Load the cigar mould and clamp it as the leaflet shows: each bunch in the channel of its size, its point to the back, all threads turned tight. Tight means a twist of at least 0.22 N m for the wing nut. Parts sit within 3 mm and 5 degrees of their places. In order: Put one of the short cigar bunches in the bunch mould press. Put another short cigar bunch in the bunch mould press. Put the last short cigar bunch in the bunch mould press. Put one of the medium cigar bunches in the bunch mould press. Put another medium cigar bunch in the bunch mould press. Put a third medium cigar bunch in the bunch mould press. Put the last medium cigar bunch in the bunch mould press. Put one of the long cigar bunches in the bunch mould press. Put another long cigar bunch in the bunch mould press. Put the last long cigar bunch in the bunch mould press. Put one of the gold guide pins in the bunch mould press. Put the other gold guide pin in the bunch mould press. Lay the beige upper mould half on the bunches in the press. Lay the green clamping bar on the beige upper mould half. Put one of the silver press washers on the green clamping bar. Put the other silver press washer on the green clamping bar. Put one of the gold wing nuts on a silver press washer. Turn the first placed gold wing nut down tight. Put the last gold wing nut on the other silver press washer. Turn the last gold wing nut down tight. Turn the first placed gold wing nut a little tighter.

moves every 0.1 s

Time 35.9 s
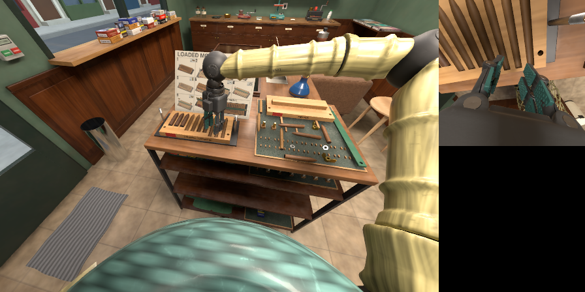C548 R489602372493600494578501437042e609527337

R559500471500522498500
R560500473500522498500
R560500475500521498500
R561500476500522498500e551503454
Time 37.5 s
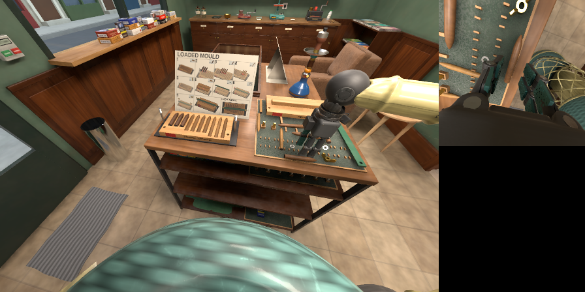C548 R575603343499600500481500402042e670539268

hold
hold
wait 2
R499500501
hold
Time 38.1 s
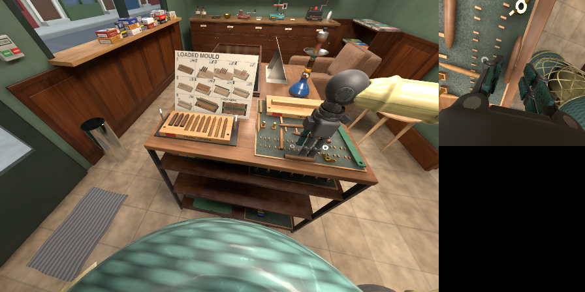C548 R575603343500600500481500402042e669539268

hold
hold
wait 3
R500506499500500500485
R500514498
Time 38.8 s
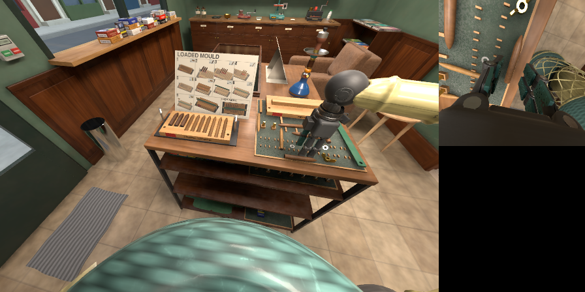C548 R575603343500600500481500402042e670539268

R500523498
R499526499
R499520500
R499512500501499500500
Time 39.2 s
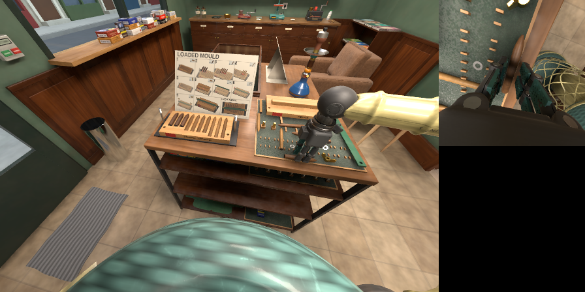C548 R575613342500600500481500402027e670542270

R500505499
hold
hold
R499500500500500500487
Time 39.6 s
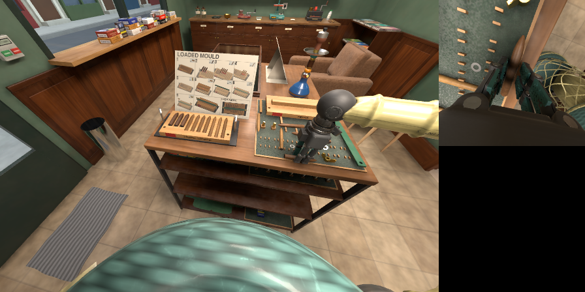C548 R576615342500600500482500402027e670543269

hold
hold
hold
hold
hold
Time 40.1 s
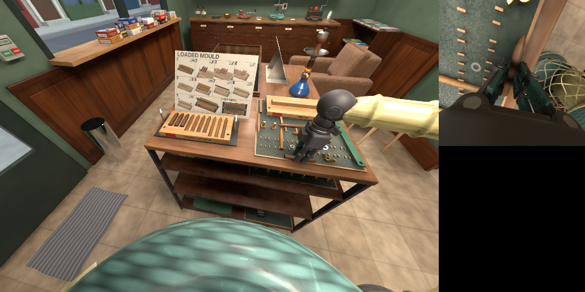C548 R575615342500600500482500402017e670543269

R497496501
R492491502500498500500
R481481505500493500500e491488516
R469474508500489500500e484481527
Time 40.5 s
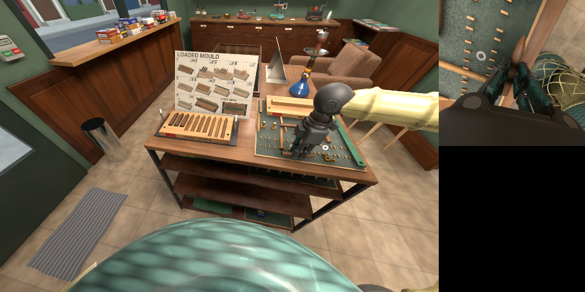C548 R570609344500600501489501401017e668540273

R455476513500485500500e474474541
R445483516499481500500e466473551
R440491518499478500500e462477555
R438497519500477501500e457482556
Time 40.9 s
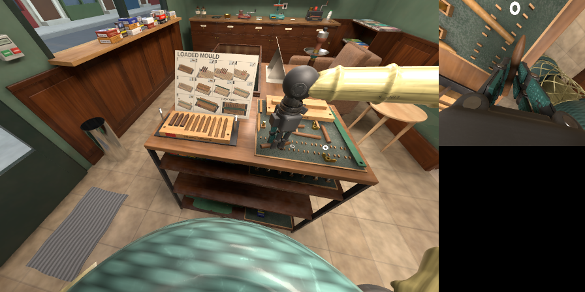C548 R546603351501600499519499402017e654528294

R437500519500477501500e455487555
R437501520500478501500e452491552
R437501521501478501500e450494549
R437500521501477501500e449498546
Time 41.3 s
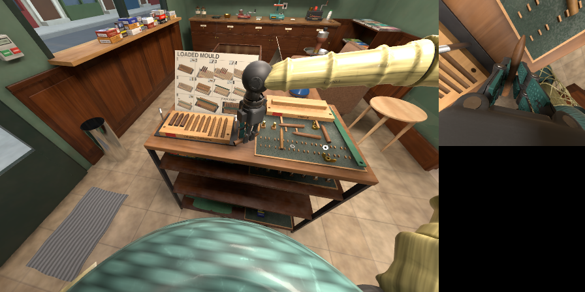C548 R522603358501600499547499412017e633523317

R437500522500477501500e447501544
R439501524500477501500e447504540
R440500526501477501500e447506537
R441500527501478501500
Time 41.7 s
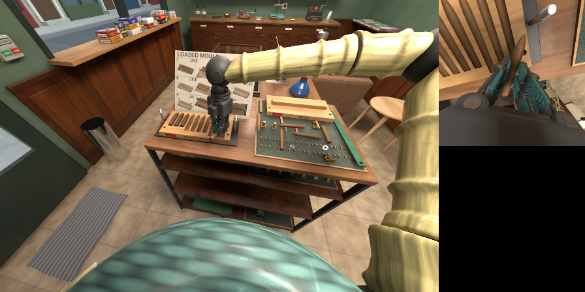C548 R492603370501600499577499436017e609525336

R442501529501478501500
R443501531501477500500
R447501534501478500500
R452500536501480501500
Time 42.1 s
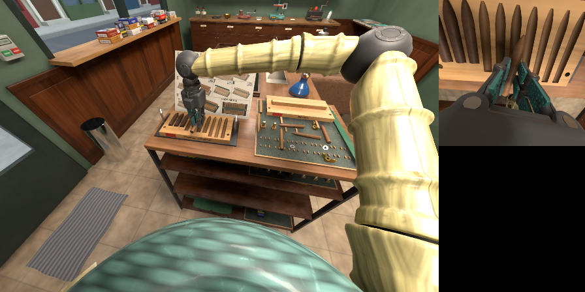C548 R468603384501600499594498466017e584529348

R465501533501483501500
R477500528501487501500
R488500519501492501500
R495500510501496500500
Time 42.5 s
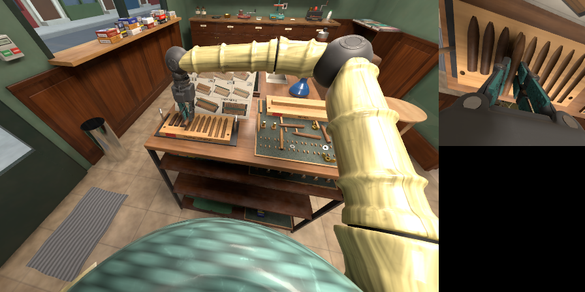C548 R459604394500600499598500482017e571534353

R500500504
hold
R500500501
hold
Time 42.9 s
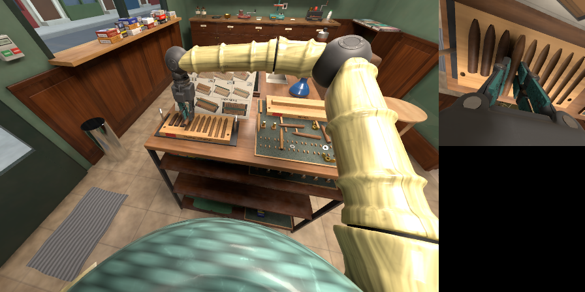C548 R458604395500600500598499482017e570534353

R500500500
hold
hold
hold
R500503500
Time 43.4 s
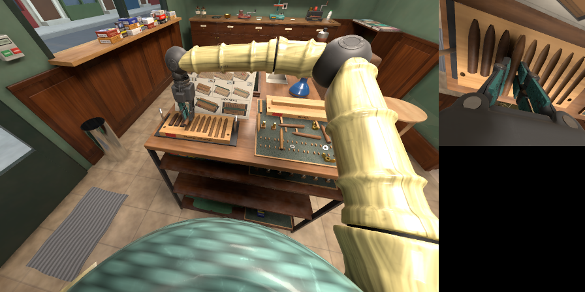C548 R459604395501600500598499482017e570534353

R501507499
R501511499
R501513499
R500510499
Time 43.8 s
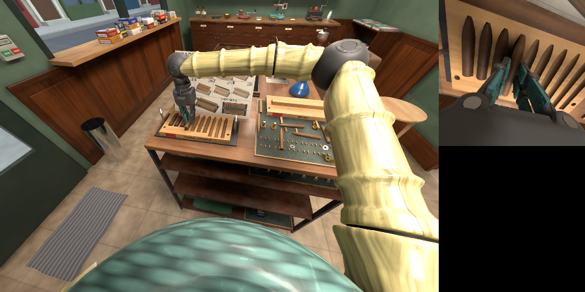C548 R459609395501600500598499482017e571536353

R500506499500500501510
R500503499500500501503
R501501500500500500500
hold
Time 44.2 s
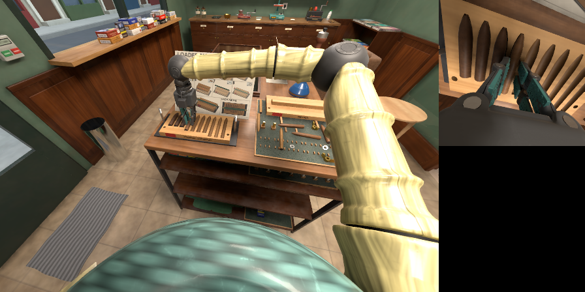C548 R459610395500600500598500482020e571537354

hold
hold
hold
hold
R500496500
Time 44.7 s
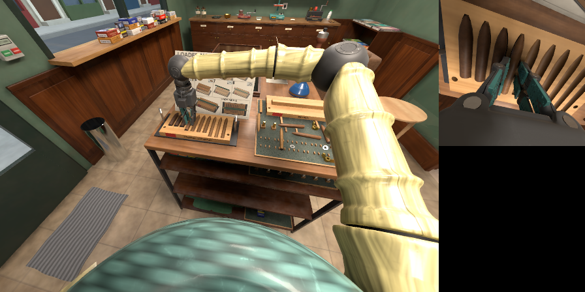C548 R459610395500600500598500482020e571537354

R502492500500502500500
R508487502500508500500
R515484505500515500500
R528487508500528500500
